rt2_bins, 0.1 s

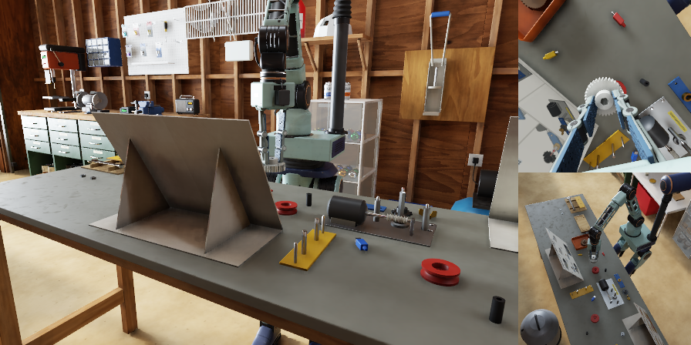R 468 106 150, 0 -1 -100, -84 54 0, 31. Base. Camera 1291 471 322, -87 -43 -24, -44 90 0

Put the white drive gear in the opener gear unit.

0 126 147 128 128 128 135 254 128 128 128
